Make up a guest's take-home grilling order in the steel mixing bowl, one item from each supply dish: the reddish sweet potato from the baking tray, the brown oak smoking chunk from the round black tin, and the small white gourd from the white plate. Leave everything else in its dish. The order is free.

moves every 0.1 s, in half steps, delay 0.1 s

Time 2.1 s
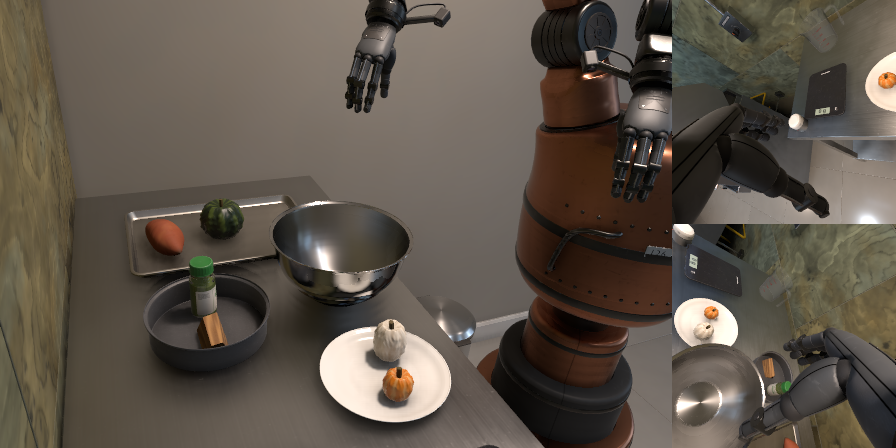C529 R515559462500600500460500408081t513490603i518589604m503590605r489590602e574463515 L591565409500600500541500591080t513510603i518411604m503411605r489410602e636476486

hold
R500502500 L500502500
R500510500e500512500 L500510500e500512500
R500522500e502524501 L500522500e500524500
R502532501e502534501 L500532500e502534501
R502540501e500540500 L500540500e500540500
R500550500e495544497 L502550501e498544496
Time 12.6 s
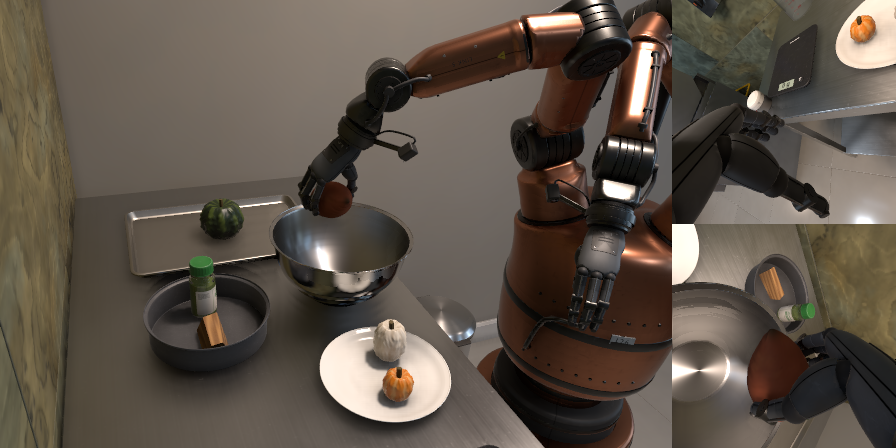C529 R504602452511593536413526458056t512508605i518576606m504577605r489574602e593528453 L592615409500600500541500591080t513510603i518411604m503411605r489410602e635526486

R516512493e504494505
R505502499501500498500e501498503
hold
R500498500
hold
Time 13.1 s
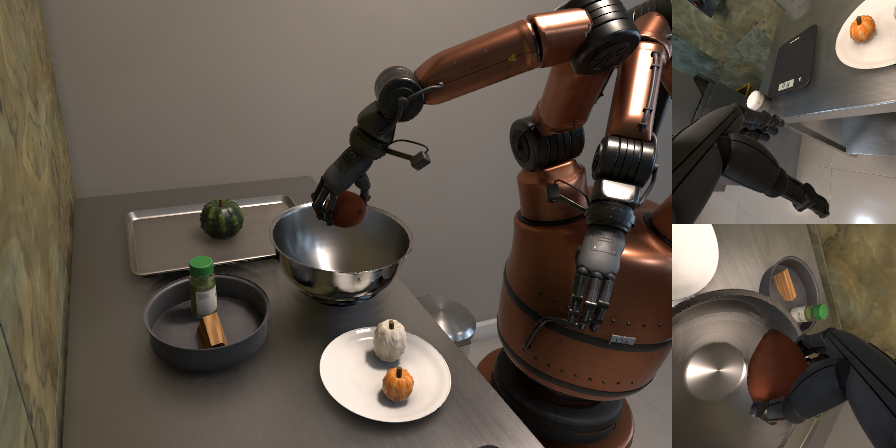C529 R507604451512592537414528458056t512508605i518576606m504577605r489574602e593527454 L591615409500600500541500591080t513510603i518411604m503411605r489410602e635526486

hold
hold
R500500500
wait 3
R508510498502494501500e502492508
R516522496503486502500t501523497m499495500r501497500e503488511
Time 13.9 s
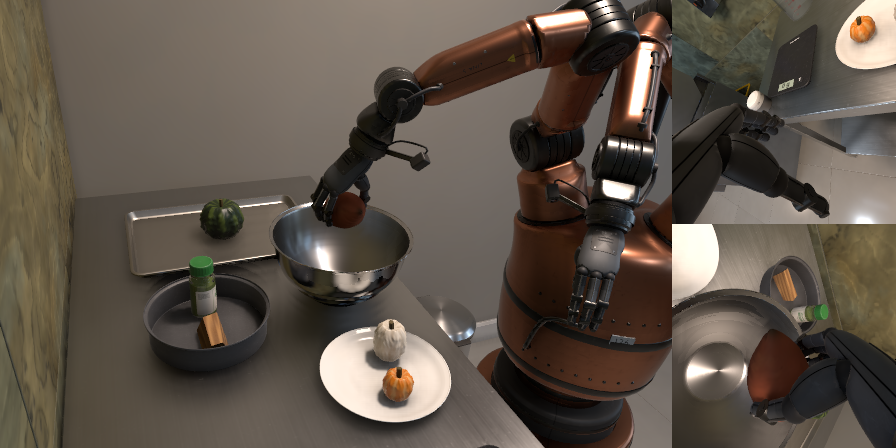C529 R507605451512592537414528458056t512508605i518576606m504577605r489574602e593527455 L591615409500600500541500591080t513510603i518411604m503411605r489410602e635526486

R522532494506478501500
R523536493506472501500
R520540493506470501500e501500503
R516544496506468501500e497502498
R514548499508468502500e483500506
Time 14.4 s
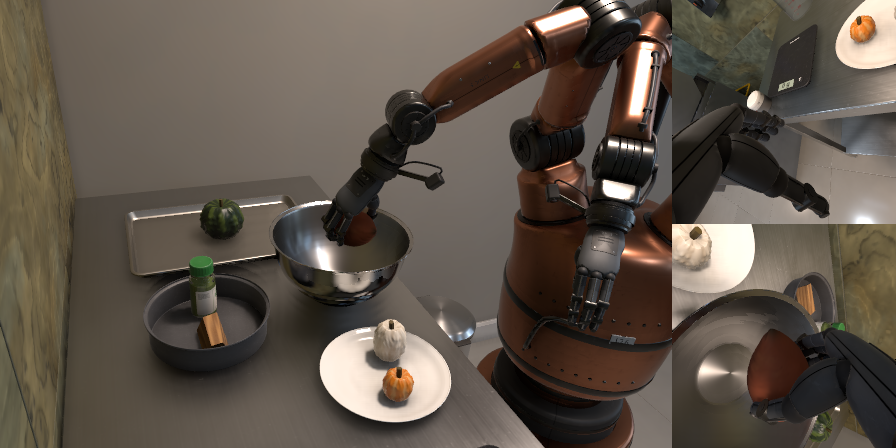C529 R512615450501590543425530441057t512508605i518576606m503577605r490574602e593526456 L592615409500600500541500591080t513510603i518411604m503411605r489410602e635526486

R510552499508470502500
R508562498506478501500
R505568499503488499500
R503562499500494500500
R502550501
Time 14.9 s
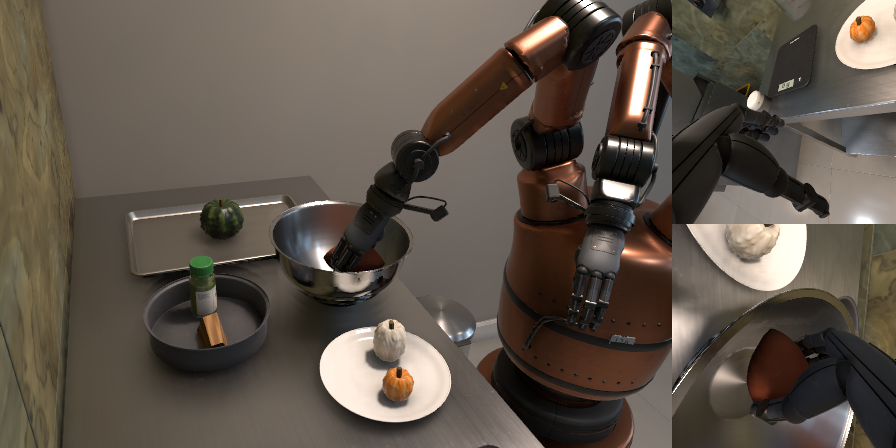C529 R514631449491588547438533428057t512508605i518576606m503577605r490574602e583528457 L591615409500600500541500591080t513510603i518411604m503411605r489410602e635526486

R502534501
R502520501t501517498i499489500m500496500r501498500
R501508498t500506500i500496500m500499500r500499500
Rt500499500i500501500m500501500r500501500
Rt499497500i500503500m500503500r500503500
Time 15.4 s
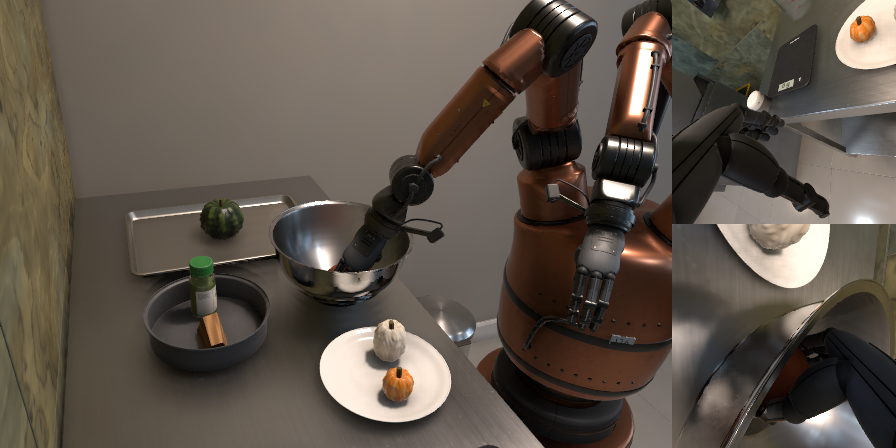C529 R514638449491588547439532428058t513507605i518577605m503578605r490575602e579530458 L591615409500600500541500591080t513510603i518411604m503411605r489410602e635526486

R502498501t499495500i500505500m500505500r500505500
Rt500492500i500505500m500505500r500506500
Ri500504500m500501500
Ri500501500
Ri500498500m500498500
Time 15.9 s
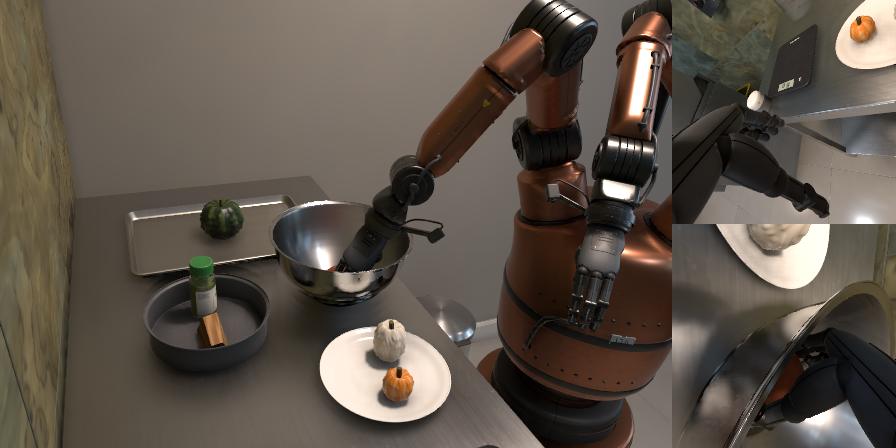C529 R514638449491588547439532428073t513498605i518584605m503583605r490581602e579530458 L591615409500600500541500591080t513510603i518411604m503411605r489410602e635526486

hold
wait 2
R500482496
R501462491
R504442486e546486493
R501426482t500503500i500495500m500495500r500496500e552484494
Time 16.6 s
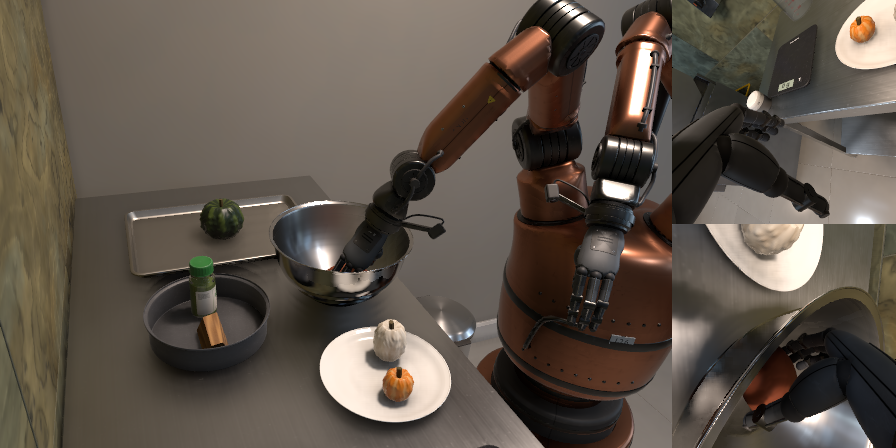C529 R514633448491588547439532428072t513497605i518581605m503581605r490581602e585528457 L591615409500600500541500591080t513510603i518411604m503411605r489410602e635526486

R496412479497502501500e552482499
R488404477495504501500e542482504
R473406475490504501500t500502499m500499500
R456412472487506502500t500504500i500497500m500498500
R439426470485508502500t500501500i499500500m499500500
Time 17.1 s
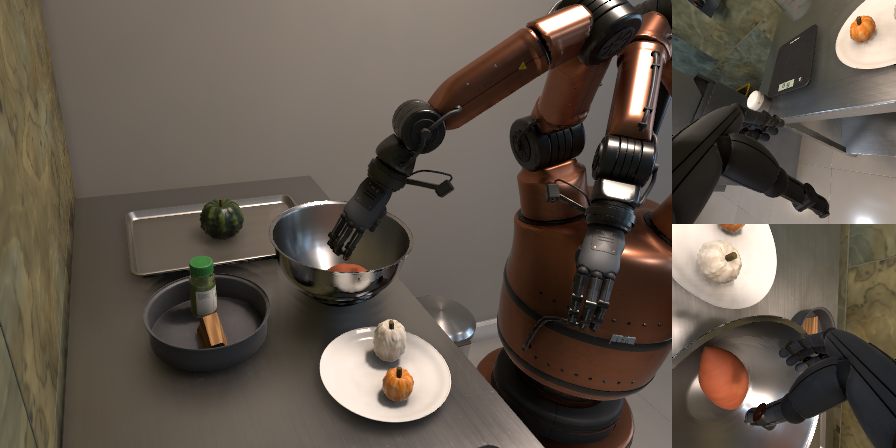C529 R510609441491590542437527428063t513501605i518577605m503577605r490578602e593524458 L592615409500600500540500591080t513510603i518411604m503411605r489410602e635526486

R426442467483508501500i500501500m500501500
R416460466482508503500m500501500
R408476463480510502500
R406492462480510502500e421542499
R406506462479508504500
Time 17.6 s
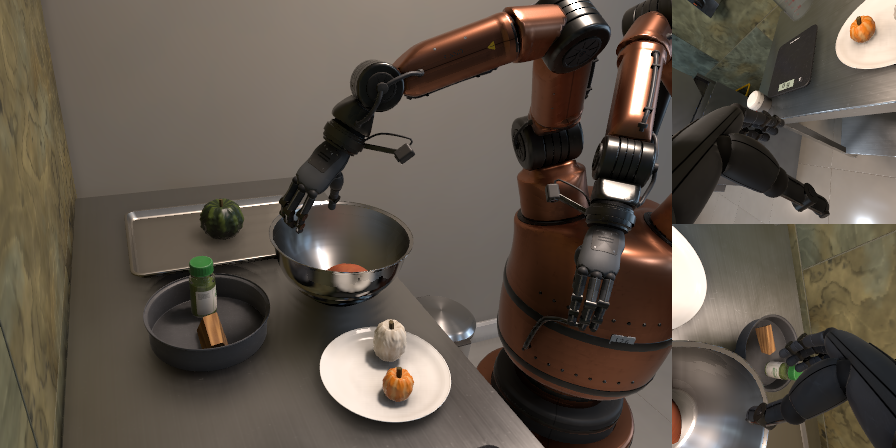C529 R489597432493596527430515430062t513502605i518577605m503577605r490578602e577532457 L592615409500600500541500591080t513510603i518411604m503411605r489410602e635526486

R408520463479508504500
R411534465479510504500
R419550468481510505500
R427562470482508503500
R441576478484506504500
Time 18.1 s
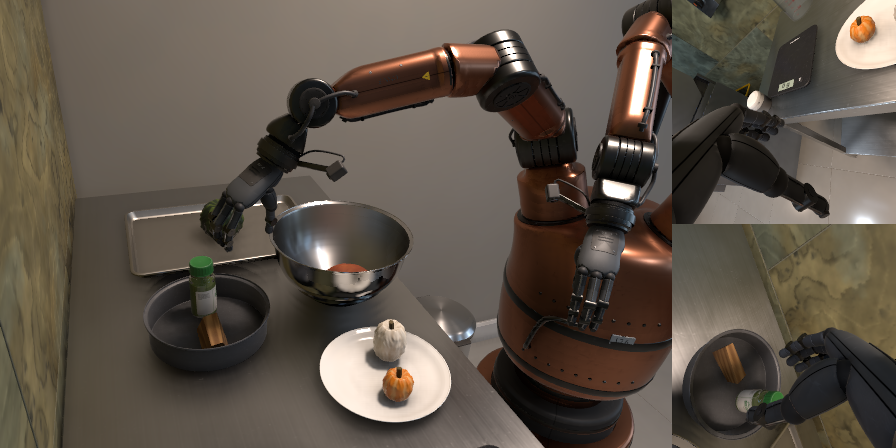C529 R466606422492599511424501435062t513502605i518577605m503577605r490578602e557551457 L591615409500600500541500591080t513510603i518411604m503411605r489410602e635526486

R455584485485506502500
R473578491489504503500
R486568496492504502500
R493552500
R497538501
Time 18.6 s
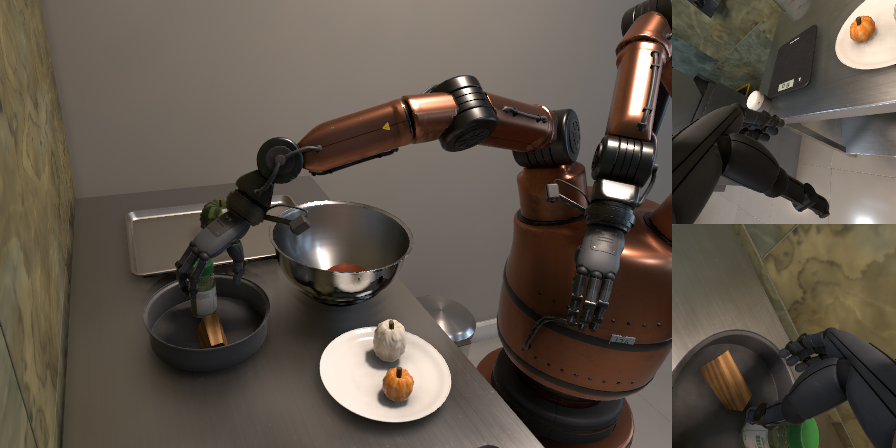C529 R457626418491600501421493438062t513502605i518577605m503577605r490578602e549564458 L591615409500600500541500591080t513510603i518411604m503411605r489410602e635526486

R497518501
hold
hold
hold
hold
R502522501
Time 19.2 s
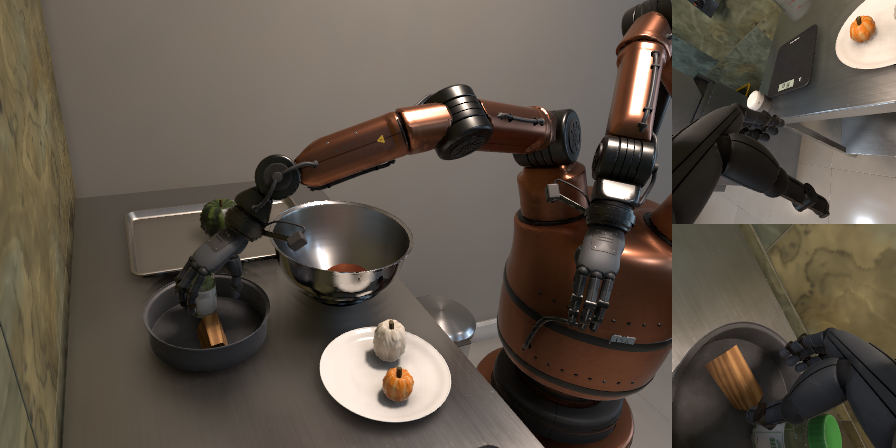C529 R456630418491600500421493438062t513502605i518577605m503577605r490578602e549566458 L591615409500600500541500591080t513510603i518411604m503411605r489410602e635526486

R500546500499500502500t500503500i500497500m500497500r500497500
R497560501m500499500
R495558501i500496500m500496500r500496500
R496548500t500503500i500496500m500496500r500496500
R497534501t500503500
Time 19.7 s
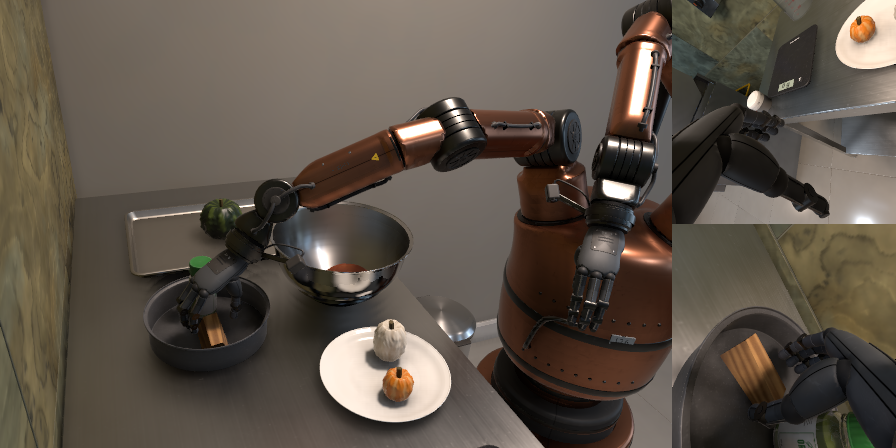C529 R455642418490600500422492438056t513504605i518573605m503574605r490574602e546574458 L591615409500600500541500591080t513510603i518411604m503411605r489410602e635526486

R500516500m500499500
Rt500509500i500495500m500497500
Rt500502500i500498500m500499500
Rt500507500i500495500m500497500r500493500
Rt501513498i500492499m500494499r500491500
